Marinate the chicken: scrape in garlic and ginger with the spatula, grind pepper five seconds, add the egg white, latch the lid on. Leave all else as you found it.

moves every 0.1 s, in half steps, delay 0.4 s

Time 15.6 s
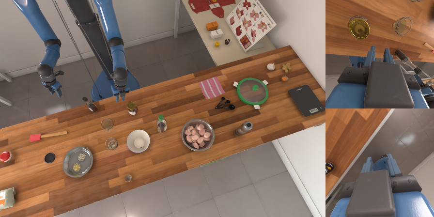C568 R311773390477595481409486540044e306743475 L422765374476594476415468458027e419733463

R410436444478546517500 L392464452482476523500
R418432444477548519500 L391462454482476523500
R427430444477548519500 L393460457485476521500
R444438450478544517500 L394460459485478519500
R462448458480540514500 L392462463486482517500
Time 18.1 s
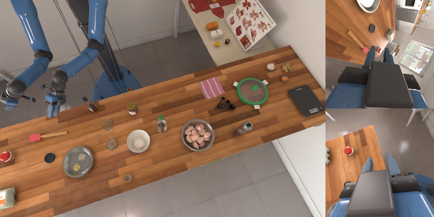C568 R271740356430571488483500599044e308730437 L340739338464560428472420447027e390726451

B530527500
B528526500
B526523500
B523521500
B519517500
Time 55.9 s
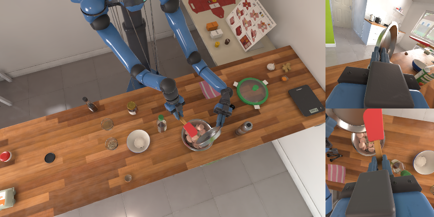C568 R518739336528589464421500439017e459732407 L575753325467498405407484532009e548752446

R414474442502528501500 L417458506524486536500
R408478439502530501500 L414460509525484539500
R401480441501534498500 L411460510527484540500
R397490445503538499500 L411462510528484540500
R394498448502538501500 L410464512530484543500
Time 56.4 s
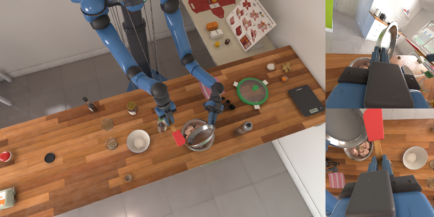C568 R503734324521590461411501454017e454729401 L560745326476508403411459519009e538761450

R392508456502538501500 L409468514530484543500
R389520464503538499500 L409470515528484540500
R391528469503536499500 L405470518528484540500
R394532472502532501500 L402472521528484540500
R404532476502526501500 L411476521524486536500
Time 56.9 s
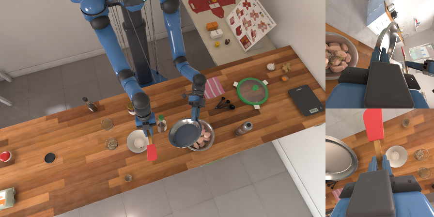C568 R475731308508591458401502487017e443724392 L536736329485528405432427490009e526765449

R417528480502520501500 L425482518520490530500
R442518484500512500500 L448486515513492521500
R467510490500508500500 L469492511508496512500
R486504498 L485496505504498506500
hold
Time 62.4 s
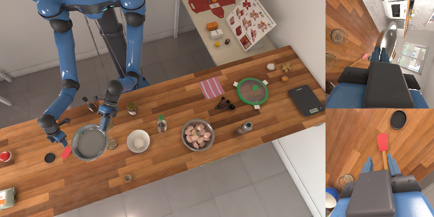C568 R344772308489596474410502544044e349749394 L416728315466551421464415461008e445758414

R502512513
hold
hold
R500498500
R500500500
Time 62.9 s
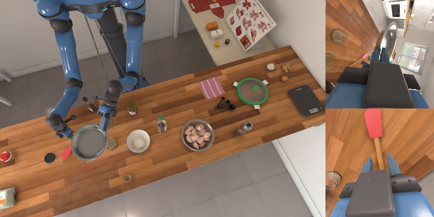C568 R345786320492599485410500544044e349759403 L416727315466551421464415461008e445758414

R500506500
R500516498
R502532498500502500500
R502544498
R501550496
R500548498498502500500
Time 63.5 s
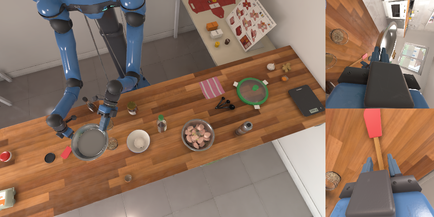C568 R345787320492599485410500544044e349759403 L416728315466551421464415461008e445758414

R500536500
R500520500500500500460
R500510500500500500460
R500504500500500500460
R500502502500500500463
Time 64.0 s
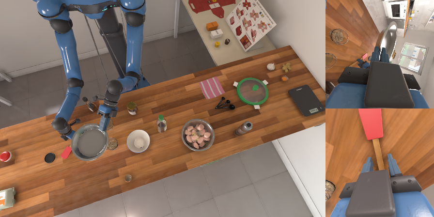C568 R346800319492599485411500546044e349761405 L416728315466551421464415461008e445758414

R500500500
hold
hold
hold
hold
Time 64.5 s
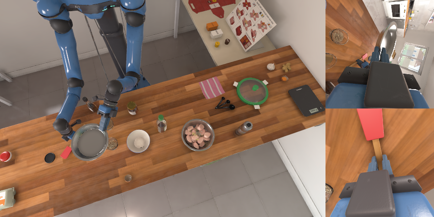C568 R346802319492599485411500546017e349762406 L416728315466551421464415461008e445758414

R500488500 L490508498
R498474500 L479518494
R488456498500506500500 L464534487
R472444495500514500500 L448550482
R443448490500528500500 L433564480500498500500
R415458486500542500500 L423574478
R397468487500552500500 L419576477
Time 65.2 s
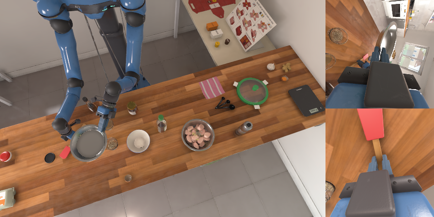C568 R345798319492599485411500546017e349761405 L413731314466551421464415461008e444759414

R391478496500556500500 L419576477500500500500
R394488511500556502500 L420578479502498498500
R402496527500554502500 L424580480
R415506543500552502500 L432586482500498500500
R427514552500546502500 L440592483500498500500
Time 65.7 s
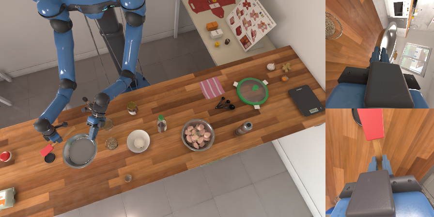C568 R324787316487599489434500575017e342754398 L393750307467551421464416460008e436761419

R451528544500532500500 L454590485502498500500
R472542529500520500500 L470586488502498500500
R489552514 L485580495
R499554504500502500500 L496568499
R502540500 L502552500
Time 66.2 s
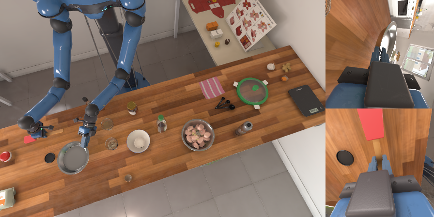C568 R300788325483598496477500597017e331754400 L374775301470553421464417458008e428758419

R500524502500500500519 L502534500
R500510502 L502524502
L502522502500500498517
L502516502
hold
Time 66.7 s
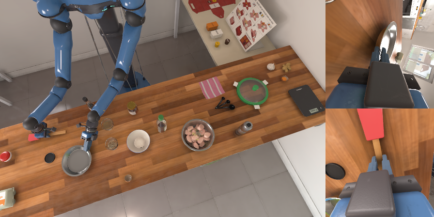C568 R298801328483599498483499599017e330758405 L371794300470554421464417457008e425755417

hold
hold
hold
hold
hold
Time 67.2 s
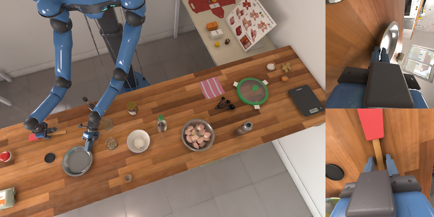C568 R298802328483599498483499599036e330758405 L371797300471553421464417458014e425755417

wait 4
R500488500 L504494511
R500472500 L508484522
R503452496498496500500 L510464532
R507440493496490501500 L515444539
R517442485492480501500 L523430539498500498500
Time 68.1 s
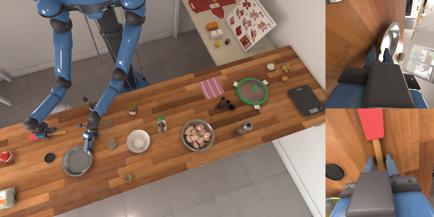C568 R298802328483599498483499599036e330758405 L371797301471554421463417457025e425755417

R527448472488468500464 L532424534498502491540
R540448461484458499500 L556432537497504485540
R551444454482452499500 L584442542496504479540
R563438455482450501500 L600454545496504477540
R571436456482448501500 L605464548496504479540
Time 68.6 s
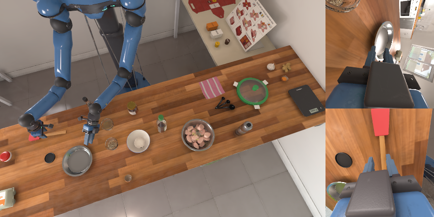C568 R300788325484598491471504596036e330757403 L376784310471554421462418458025e429764426

R577436457482448499500 L607472546495504481537
R581436458480450498500 L610476544495504483500
R585436459480450498500 L610480544497502485500
R590436462480450498500 L610482544499502486500
R592434464480450498500 L612484543498502487500
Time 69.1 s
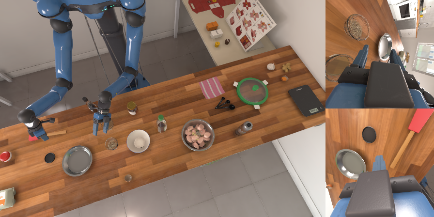C568 R317772313494595469431519570000e334755401 L401770323478556420445425463071e439773435

R595436469482448499500 L610486543496502487500
R597436471482450501500 L600488541498502489500
R596438473480450498500 L585490536499500492500
R598440477480450498500 L561492523499500494500
R595440481482452499500 L536494513499500496500
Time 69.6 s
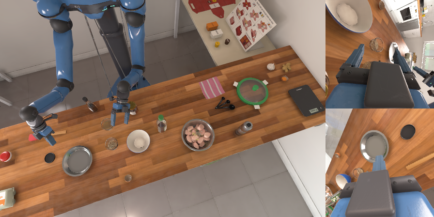C568 R342754302514587453407529524000e340750395 L431765336483556419434432467086e450779446

R586446485484456499500 L517498505
R571456489486462499500
R548470493490474498500
R529482497494486499500
R513492498496494499500
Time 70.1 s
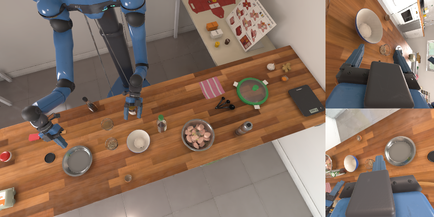C568 R369737296538578451408529474000e347741388 L448763343486556418430436469086e456781452

L500498502
hold
hold
R500498502
hold
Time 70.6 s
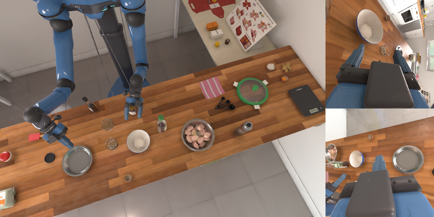C568 R379731294547575453414526456000e350735385 L448763343486556418430436468086e456781453

B499502501
R500500500 B499508503
B499517505
L506500501 B498526508
B497534512
B497541515
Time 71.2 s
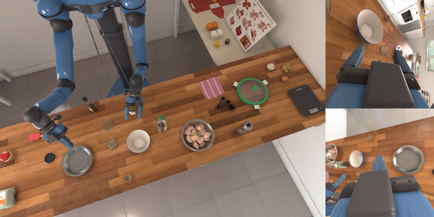C568 R379731294547575453414527456000e351735386 L449763343486556418430436468086e457781453

B496547516
B495552517
B495556519
B495558520
B494559521
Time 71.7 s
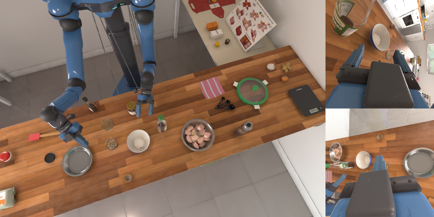C568 R402731296549575455416527453000e370735387 L470763348489556418431436466086e473781458

B494559521
B495558520
B495555519
B495551518
B496546516
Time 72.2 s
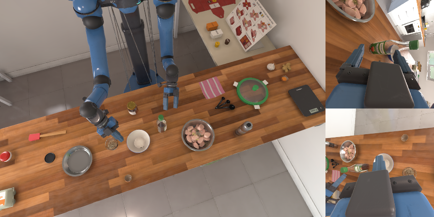C568 R448731304552575459420526447000e409735391 L511763360495556417434436461086e507781470

B497539513
B497532511
B498524509
B499516506
B500507502
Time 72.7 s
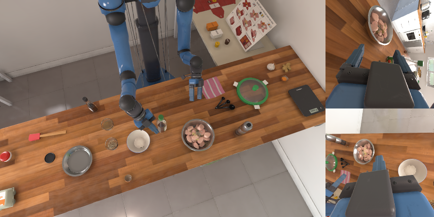C568 R491731314555575462424526441000e445735398 L550763375501556417437436456086e537781484

hold
hold
hold
hold
hold
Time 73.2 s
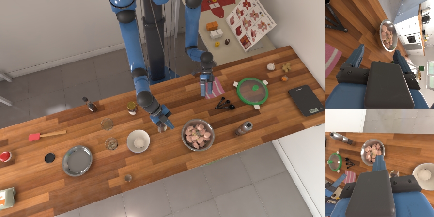C568 R508731319556575464425526439000e460735402 L566763381503555417439436454086e549781490

hold
hold
hold
R506492502498496499500 L508500492500500496500
R517482507494490498500 L522502483500502489500
